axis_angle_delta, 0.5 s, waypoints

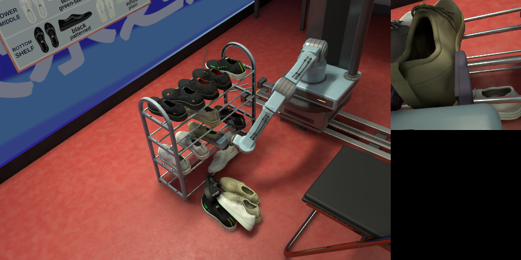R 676 -204 258, -3 -99 -15, -100 3 0, 56. Base. Camera 1738 748 1593, -51 -54 -67, -66 75 -10

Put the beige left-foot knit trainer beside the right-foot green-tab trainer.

position: 2.3 -0.1 0.1; rotation: -0.03 -0.45 0.89 1.1; gripper: 4.8
base: 0.0 0.0 0.0
